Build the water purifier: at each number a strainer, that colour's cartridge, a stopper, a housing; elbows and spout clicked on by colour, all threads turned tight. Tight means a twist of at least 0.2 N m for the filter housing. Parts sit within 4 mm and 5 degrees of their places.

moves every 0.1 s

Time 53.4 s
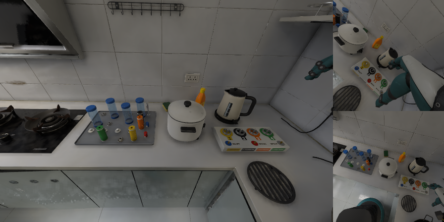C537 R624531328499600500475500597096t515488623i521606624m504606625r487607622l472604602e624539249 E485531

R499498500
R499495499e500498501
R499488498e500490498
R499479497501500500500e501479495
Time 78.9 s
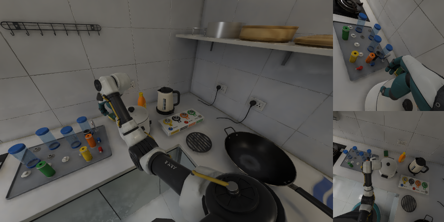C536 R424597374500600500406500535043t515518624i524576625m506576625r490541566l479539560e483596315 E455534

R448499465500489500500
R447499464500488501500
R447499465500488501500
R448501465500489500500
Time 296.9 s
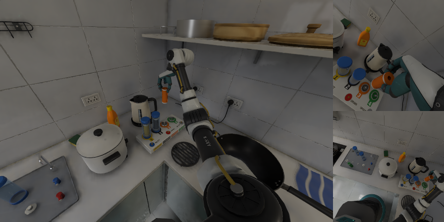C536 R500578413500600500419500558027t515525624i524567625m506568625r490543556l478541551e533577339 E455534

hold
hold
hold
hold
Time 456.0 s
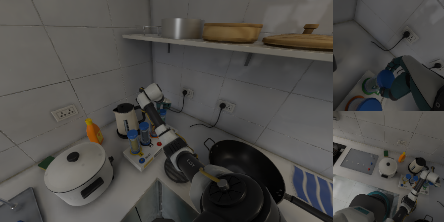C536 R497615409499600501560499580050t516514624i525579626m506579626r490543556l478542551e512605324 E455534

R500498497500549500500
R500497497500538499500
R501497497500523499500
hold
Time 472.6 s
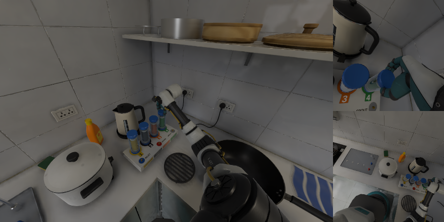C536 R496616408500600501460499592050t515515624i524580626m506580626r490542556l478541551e543605325 E455534

R500498498500559501500t503520496r500502499
R501498498500559500500
R501498498500559500500
R501498498500558499500
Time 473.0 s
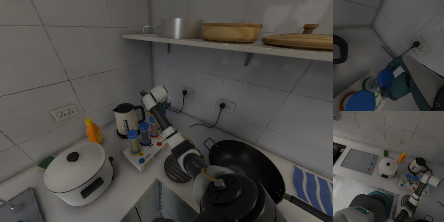C536 R497616409499600501535499594050t516515624i524580626m507580625r490543556l478541551e521608323 E455534

R500498498500558499500
R500498498500555500500
R500497498500545500500
R501497497501531500500
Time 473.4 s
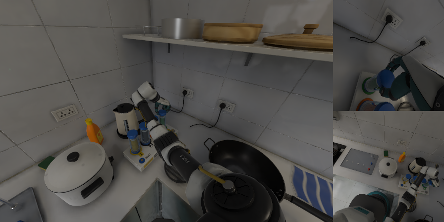C536 R497616409500600501587500549050t517515624i524579626m507580625r490543556l478541551e503597326 E455534

R501497497501516499500
hold
R501497497500501500500
hold
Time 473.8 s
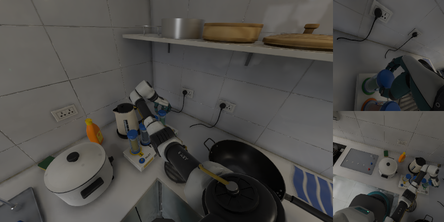C536 R497616408501600502593499536050t517515624i524579626m507580625r490543556l478541551e501593327 E455534

Rt500519497m499490497
Rt500508499i499495499m500496499
R501497498500499500500t500499500i500501500m500501500
R501497498500498500500t500497500i500503500m500503500
R500497498500496500500i500503500m500503500
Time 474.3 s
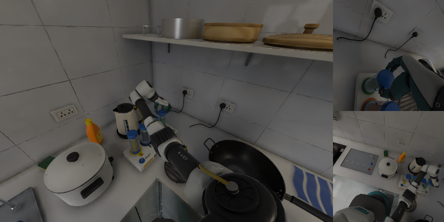C536 R497616408500600501593499536054t518512624i524581626m507581625r490543556l478541551e501594327 E455534

R500498498500488500500
R500499499500478500500t499499500
R500499499500465500500r500499502l500499502
R500498499500454499500t498499500r500496503l501497503
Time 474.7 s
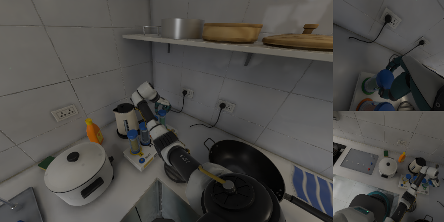C536 R497616409500600501581499558057t517511624i524583626m507583625r490543556l478541551e506600325 E455534

R500498498500446499500t498500500r500499505l501498505
R500498498500444499500r500499503
R500498498500444499500r500501505
R500498498500444499500r500499505l500500502
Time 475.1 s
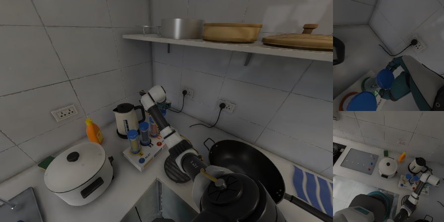C536 R497616409501600501523499597057t516511624i524583625m507583625r490541561l479539556e523609323 E455534

R499498498500443500500i500499500r500499505
R499497498499444500500r500500502l500500502
R499497498499444500500r500500501
R500497498499445500500m500499500l500500502
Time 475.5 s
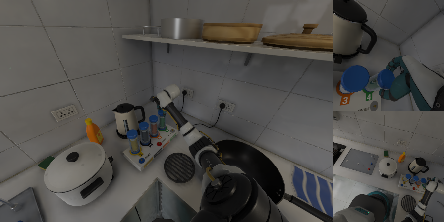C536 R496616408502600501450500587057t515511624i524583625m507583625r490541565l478539558e544604326 E455534

R500498499499445501500
R500497499499446501500
R500497500499449500500
R500497499500453500500
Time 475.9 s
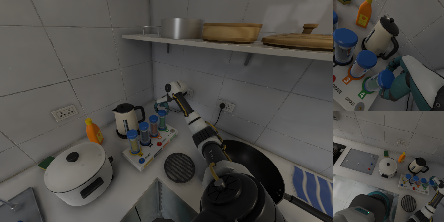C536 R496616408501600501406501534057t515511624i524582626m506583625r490540566l478539559e544594332 E455534

R500498498500466500500
R500498498500482501500
R501498498
hold
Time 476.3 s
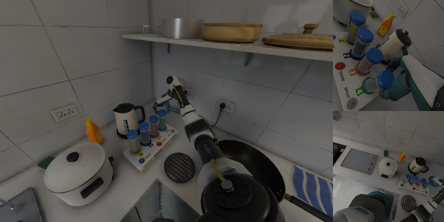C536 R497616408500600501400500504056t515511624i524582626m507582625r490540566l478539559e537589335 E455534

hold
hold
R499498498501498499500t500501500i500499500m500499500
R500498498501490499500t500505500i500495500m500495500
